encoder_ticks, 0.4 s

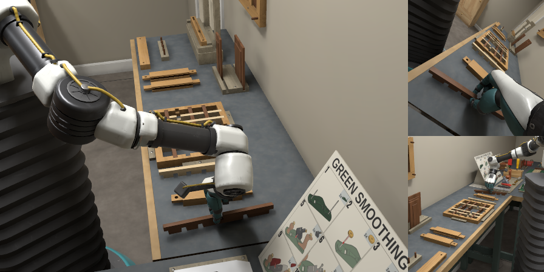R joints -15 68 67 115 -72 -103, 245 -567 32, 0 0 -100, 41 91 0, 0, tips 15 36 124, 16 58 125, 6 44 70, -10 40 62, -21 39 56. Torso joints 443. Base. Camera -265 -1209 797, 51 66 -55, 77 -64 -5
1876,2824,2806,3356,1231,871,0,15,36,124,16,58,125,6,44,70,-10,40,62,-21,39,56,443,0,0,2048

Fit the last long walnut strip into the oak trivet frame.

1813,2914,2880,3453,1332,969,0,16,48,120,18,46,121,7,44,65,-10,41,57,-21,40,53,443,0,0,2048
